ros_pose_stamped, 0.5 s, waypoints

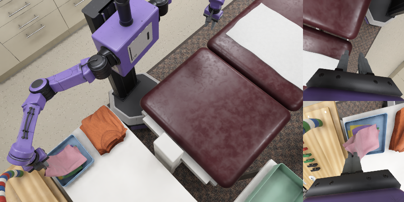R 143 -750 973, 1 -6 -100, 18 98 -6, 4. L 329 407 942, 0 0 -100, -100 0 0, 30. Base. Camera 654 -547 2024, -26 30 -92, 80 60 -4
right_pose: {position: {x: 0.1431, y: -0.7502, z: 0.9729}, orientation: {x: 0.088, y: 0.996, z: -0.032, w: 0.007}}
right_gripper: {position: 0.0037}
left_pose: {position: {x: 0.3287, y: 0.4068, z: 0.9418}, orientation: {x: -0.706, y: 0.708, z: 0.001, w: 0.002}}
left_gripper: {position: 0.0304}
base: {forward: 0.0000, left: 0.0000, turn_left: 0.000}

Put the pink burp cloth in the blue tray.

right_pose: {position: {x: 0.1493, y: -0.7176, z: 0.9093}, orientation: {x: 0.086, y: 0.991, z: -0.093, w: -0.030}}
right_gripper: {position: 0.0056}
left_pose: {position: {x: 0.3286, y: 0.4075, z: 0.9415}, orientation: {x: -0.706, y: 0.708, z: 0.000, w: 0.002}}
